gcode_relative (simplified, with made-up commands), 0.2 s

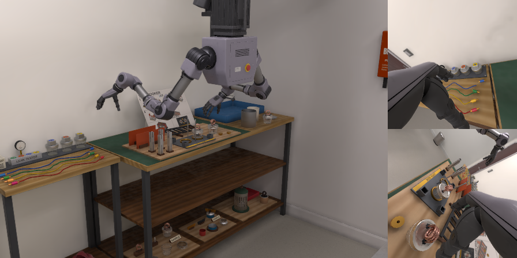R 452 -375 168, 37 -1 -93, 8 100 2, 96, tips 15 -11 123, 25 100 126, 5 104 125, -16 104 122, -39 101 104. L 578 428 327, 12 -3 -99, -83 -55 -9, 96, tips 15 12 123, 26 -105 124, 5 -106 125, -16 -106 122, -40 -102 103. Base. Camera -1474 1831 897, 66 -69 -28, -72 -69 0

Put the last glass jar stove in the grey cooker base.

T1 G91 G1 X0.3 Y-7.0 Z0.3 A-0.7 B-1.8 C2.8 S96.0
